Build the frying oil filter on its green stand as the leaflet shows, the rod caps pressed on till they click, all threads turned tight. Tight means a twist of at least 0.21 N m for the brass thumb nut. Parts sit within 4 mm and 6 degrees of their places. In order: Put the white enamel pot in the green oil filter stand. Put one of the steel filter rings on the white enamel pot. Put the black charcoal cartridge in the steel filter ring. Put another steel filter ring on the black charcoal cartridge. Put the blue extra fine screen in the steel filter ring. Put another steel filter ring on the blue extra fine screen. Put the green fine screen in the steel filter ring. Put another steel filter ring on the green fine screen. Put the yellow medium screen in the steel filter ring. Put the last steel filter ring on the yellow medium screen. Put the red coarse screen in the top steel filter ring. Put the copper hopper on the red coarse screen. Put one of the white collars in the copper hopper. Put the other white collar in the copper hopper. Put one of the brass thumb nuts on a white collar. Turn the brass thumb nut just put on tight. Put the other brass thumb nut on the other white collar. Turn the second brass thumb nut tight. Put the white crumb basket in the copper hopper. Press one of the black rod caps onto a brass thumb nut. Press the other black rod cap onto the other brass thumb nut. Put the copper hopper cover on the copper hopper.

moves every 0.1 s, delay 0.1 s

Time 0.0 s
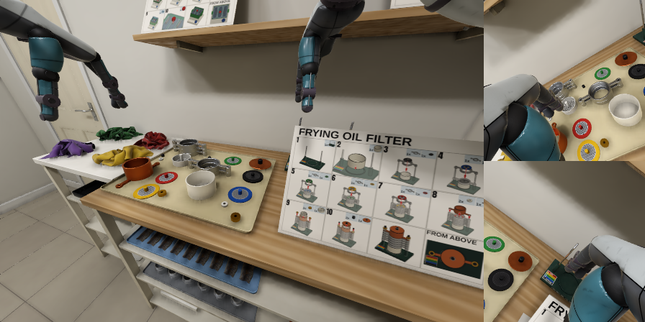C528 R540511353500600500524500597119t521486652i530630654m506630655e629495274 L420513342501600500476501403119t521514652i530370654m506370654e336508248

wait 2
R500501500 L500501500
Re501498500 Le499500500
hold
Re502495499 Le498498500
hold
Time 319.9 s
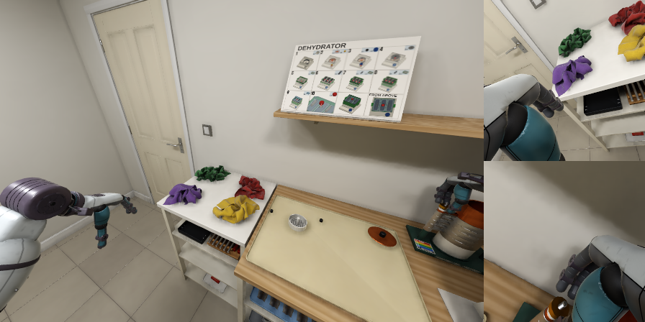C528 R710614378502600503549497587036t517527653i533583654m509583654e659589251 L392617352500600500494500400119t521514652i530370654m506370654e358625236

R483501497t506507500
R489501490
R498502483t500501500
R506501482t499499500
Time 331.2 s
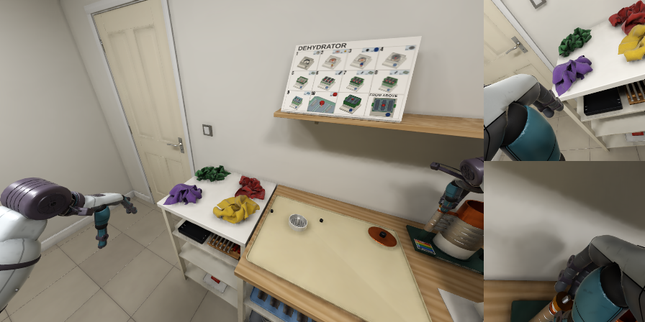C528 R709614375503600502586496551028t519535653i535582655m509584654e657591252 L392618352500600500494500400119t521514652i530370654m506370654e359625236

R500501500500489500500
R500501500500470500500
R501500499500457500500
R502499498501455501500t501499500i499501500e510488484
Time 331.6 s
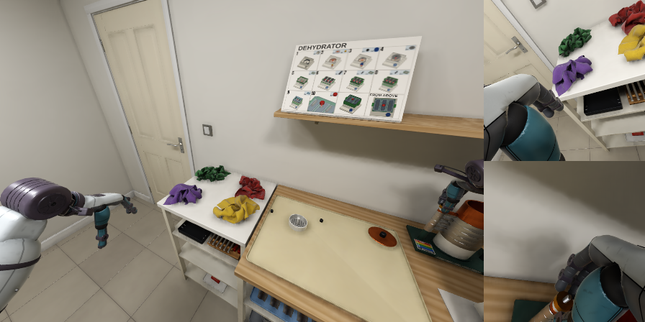C528 R709614375503600502570497571028t519534653i535582654m509583654e660590247 L392618352500600500494500400119t521514652i530370654m506370654e359625235

R502499499501457501500t502499501
R502499500501458501500
R501500502501458501500
R501499502501463501500t501503500i499501501m500498500
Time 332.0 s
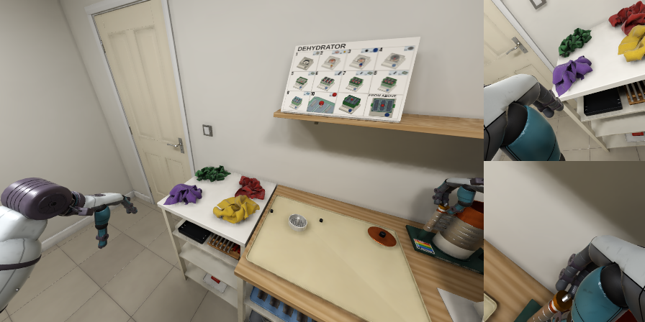C528 R709614375502600502525497597030t520533653i534584654m509583654e661586247 L392617352500600501494501400119t521514652i530370654m506370654e358625236

R499499501501477501500t501506500m500495500
Rt501506500i500501500m500495500
Rt500505500m500495500
R500500500t501506498i500495499m500497498
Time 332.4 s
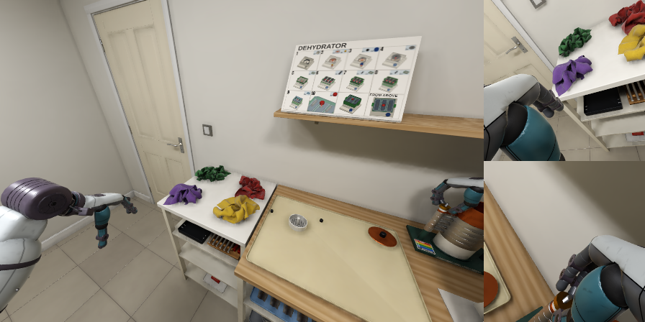C528 R709614375500600504490496599025t521537654i534585655m509581655e659584253 L392618352500600500494500400119t521514652i530370654m506370654e358625235

Rt501515495i499490498m500492496
Rt502524491i498487497m499487494
Rt502519494i499492498m499489496
R500499500500503500500t501516495i499494499m499491497
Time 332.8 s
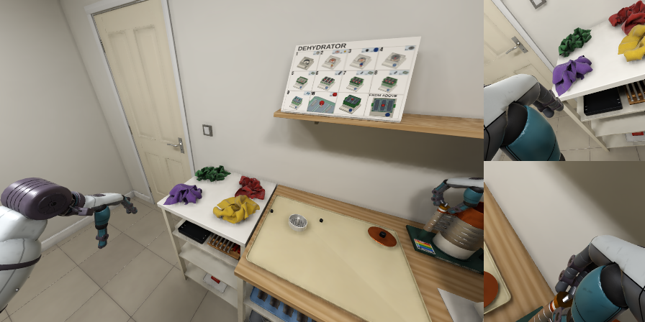C528 R709614375500600504491496600019t522540653i533580654m509580654e659584254 L392617352500600500494500400119t521514652i530370654m506370654e358625236

R500499500500512500500t501515496
R499499500500521500500t501515495m500492497e507504480
R499499500500526500500
R499500500500527500500i499495498
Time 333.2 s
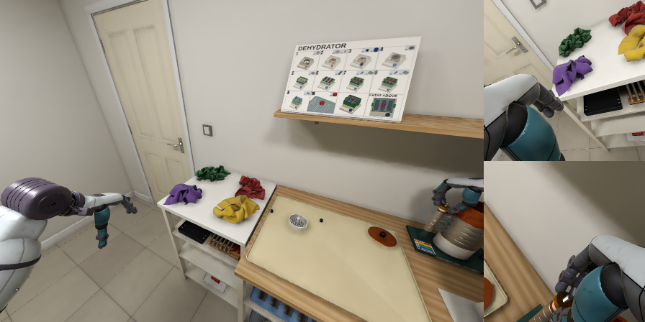C528 R709614375500600503506497600019t520540653i534579654m508578654e660585250 L392617352500600500494500400119t521514652i530370654m506370654e359625236

R500499500500527500500t505517495i499494498m500492497
R500499500500527499500t508519494m500490496
R500499500500527499500t510522493i498493498m499488495
R500499500500528499500t511522493
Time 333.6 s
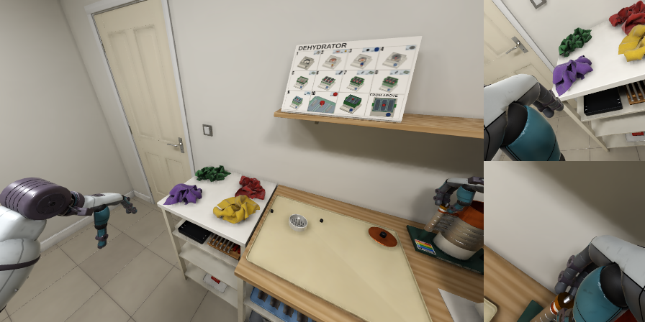C528 R709614375501600503541497591018t515540652i535578654m509579654e662586245 L392617352500600500494500400119t521514652i530370654m506370654e359625235

R501499500500528500500
R501499500500528500500t512522493
R501499500500528500500
R499499500499524499500
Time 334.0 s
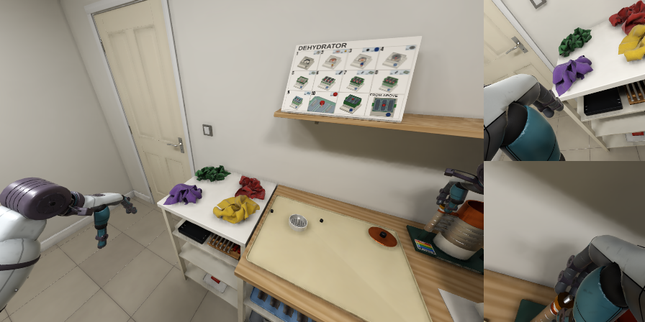C528 R709614375502600503575497566017t517541652i534579654m508577653e660588248 L392617352500600500494500400119t521514652i530370654m506370654e358625236

R498499501499515499500t511522493i497490497m500494498
R498499502i497489496m500497499
hold
Rt513520494
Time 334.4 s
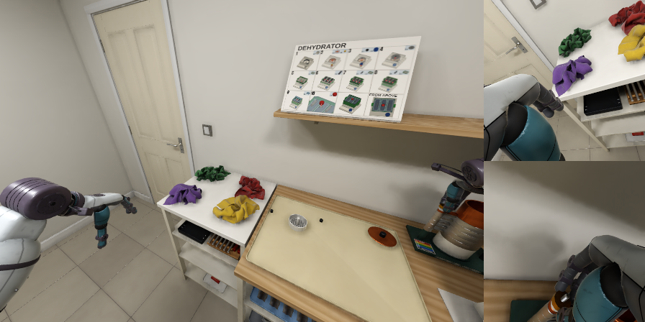C528 R709614375503600502585496552015t516541652i534580654m508574652e659588250 L392617352500600500494500400119t521514652i530370654m506370654e358625235

Rt512518494i498490497m500497499
Rt506508498i499495499m500499499
Rt499500500i499500500m500501500
Rt500499500i500501500
hold
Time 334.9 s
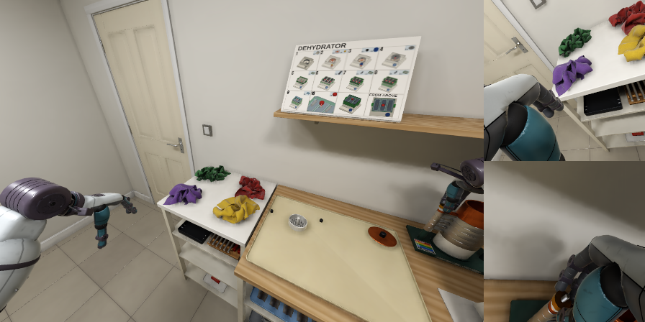C528 R709614375503600502585496552017t515541652i534581654m508575652e659588251 L392617352500600501494501400119t521514652i530370654m506370654e358625236

Rt502500500i500501500m500501500
Rt502499500i500502500m500502500
Rt502497500i500504500m500504500
Ri500502500m500504500
hold
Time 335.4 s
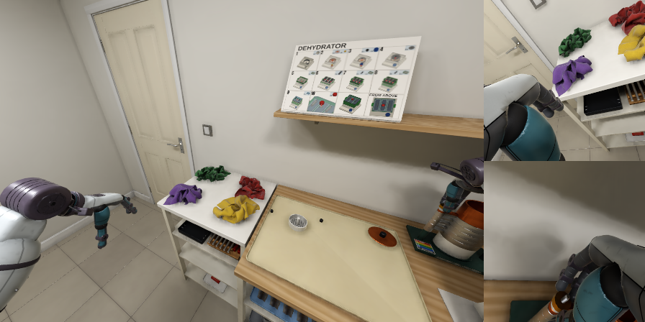C528 R709614375503600502586496551023t515538652i534584654m508578652e658588251 L392617352500600500494500400119t521514652i530370654m506370654e358625236

R500501501500499500500i500498500
R500501500500486500500i500497500
R501501499500467501500t500501500i500497500e510494479
R502499498500456501500m500499500
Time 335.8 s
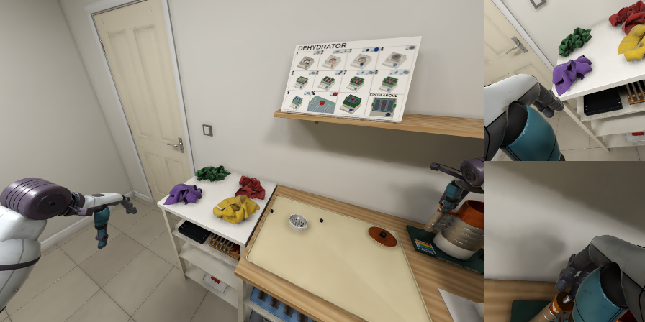C528 R709614375503600502582496557025t516536652i534583654m508581653e659588250 L392617352500600500494500400119t521514652i530370654m506370654e359625235

R502498498501455501500e509487485
R502498499501457501500m500498500
R502499500501458501500
R501500501501458501500
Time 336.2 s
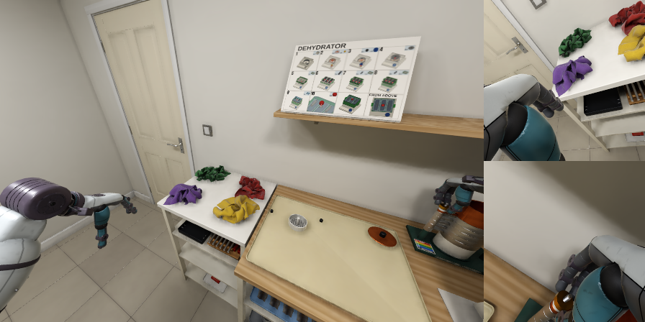C528 R709614375502600502536497593024t516537652i534582654m508580653e662584245 L392617352500600501494501400119t521514652i530370654m506370654e358625236

R500500501501466501500t505501501i499500500m501504502
R499500501501481501500t505503501
Rt504503501
Rt502504499i500498500m501498500
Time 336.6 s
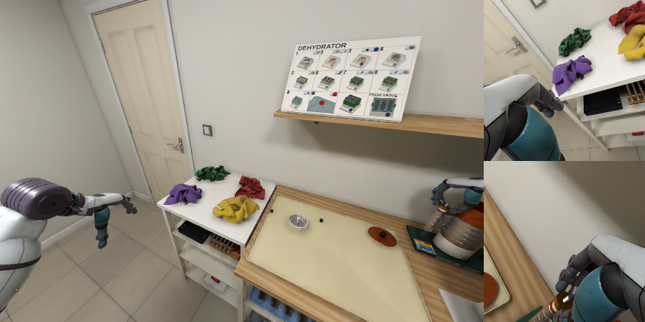C528 R709615375500600504491496600025t519537653i534582654m508582654e660582252 L392618352500600500494500400119t521514652i530370654m506370654e358625235

Rt503511497i499494499m500494498
Rt503514495i499493498m500493497
R500499501500505500500i499493498
R499499500500514500500t503515495i499493498m500494498
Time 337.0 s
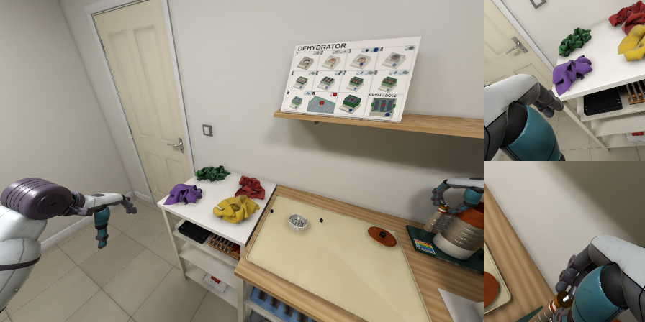C528 R709615375500600504491496600020t520539653i533581654m509580653e660582252 L392617352500600500494500400119t521514652i530370654m506370654e358625236

R499498500500523500500t503518495i499492498
R499499500500527500500t504520494i499491498m499493498
R499499500500527500500t506523492i499490497m499490496
R499499500500527499500i498491497
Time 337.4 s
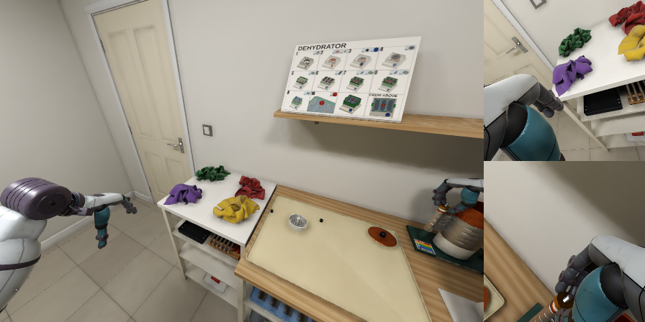C528 R709614375500600503522497598019t516540652i534579654m509580654e662584246 L392617352500600501494501400119t521514652i530370654m506370654e358625236

R499499501500527499500t509524493i498490497m500488496e503499493
R500498501500527499500t511523493
R500498500500527500500
R500499500500528500500
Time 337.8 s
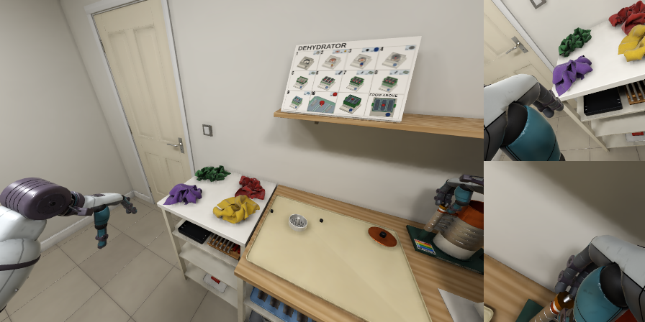C528 R709614375502600503551497586017t514541652i535578654m509579654e663584244 L392617352500600500494500400119t521514652i530370654m506370654e358625236

R501499500500528499500t512522493
R501499500499528499500
R501499500499523499500t514521494i497493498
hold
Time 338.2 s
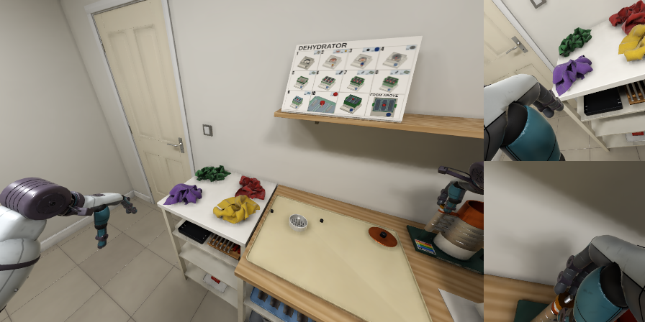C528 R708614375502600503579496561017t514542652i535576654m510581655e661586247 L392617352500600500494500400119t521514652i530370654m506370654e359625235

R502499498500505500500t515520494
R502499497500502500500
Rt516520494i497494498
R502499498t512516495i498495498m499490496
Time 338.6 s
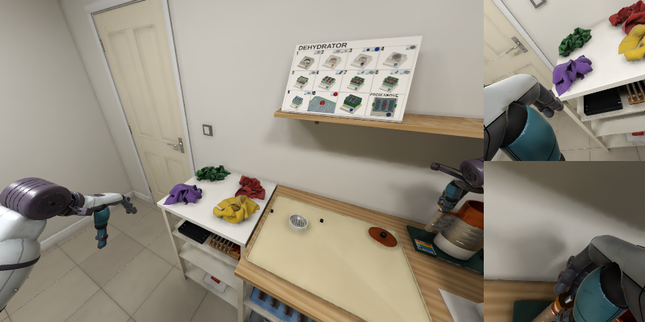C528 R708614376503600502585496553017t515541652i535576654m510581655e660586249 L392617352500600500494500400119t521514652i530370654m506370654e358625235

Rt505506499i499498500m499496499
Rt499500500i500500499m500501500
Rt499500500i500501500
Rt500499500
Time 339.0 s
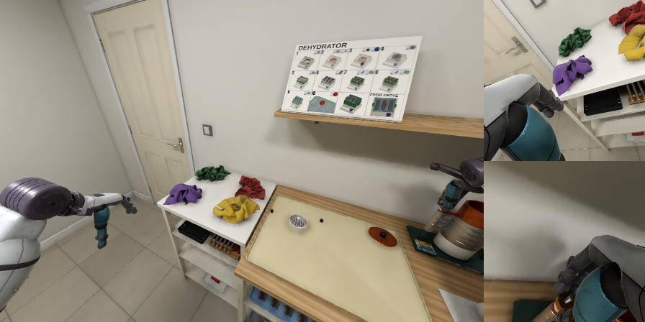C528 R708614376503600502585496553020t515540652i535577654m509582655e660586250 L392617352500600500494500400119t521514652i530370654m506370654e359625235

Ri499500500m500501500
Rt500498499i499501499m500503500
Rt502492500i499505500m500506500
Rt504493501i499506500m500504500
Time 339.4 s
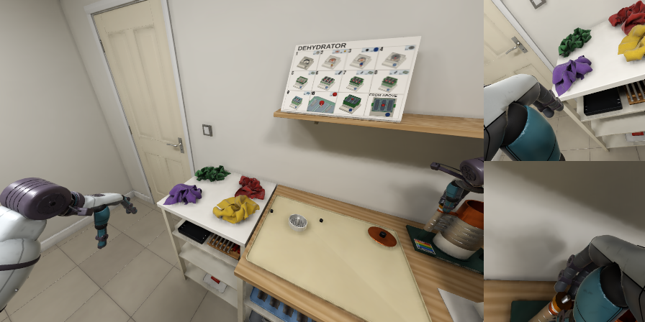C528 R709614375503600502586496552025t515537652i535581654m509584655e660586250 L392617352500600500494500400119t521514652i530370654m506370654e358625235

Rt505495501m500501500
Ri499501501m500498500
Rt502499500
Rt501499500i500499500
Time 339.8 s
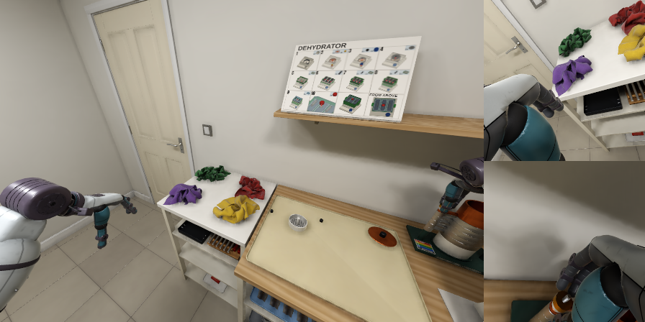C528 R709614375503600502585496552034t520531653i534585655m509585655e660586250 L392617352500600500494500400119t521514652i530370654m506370654e358625235

hold
R500500500
Rt501500500
R500498500500498500500
R500493500501495499500
R500487499502490499500
